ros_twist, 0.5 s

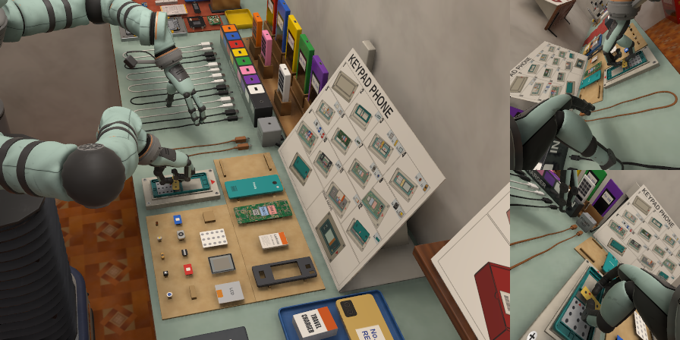R 499 -154 26, 4 2 -100, 100 -6 4, 4, tips 15 26 91, 16 48 92, 5 37 56. L 546 36 72, 0 0 -100, -57 82 0, 81, tips 13 10 103, 18 -89 104, 3 -90 105. Base. Camera 396 -1106 922, 21 71 -67, 97 -25 4

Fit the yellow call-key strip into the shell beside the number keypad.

right_twist: {linear: {x: 0.004, y: 0.003, z: -0.008}, angular: {x: -0.06, y: 0.15, z: 0.26}}
right_gripper: {position: 0.000}
right_thumb: {thumb_x: 0.000, thumb_y: 0.000, thumb_z: 0.000}
right_index: {index_x: 0.000, index_y: 0.000, index_z: 0.000}
right_middle: {middle_x: 0.000, middle_y: 0.000, middle_z: 0.000}
left_twist: {linear: {x: 0.000, y: 0.000, z: 0.000}, angular: {x: 0.00, y: 0.00, z: 0.00}}
left_gripper: {position: 0.081}
left_thumb: {thumb_x: 0.000, thumb_y: 0.000, thumb_z: 0.000}
left_index: {index_x: 0.000, index_y: 0.000, index_z: 0.000}
left_middle: {middle_x: 0.000, middle_y: 0.000, middle_z: 0.000}
cmd_vel: {linear: {x: 0.000, y: 0.000}, angular: {z: 0.000}}
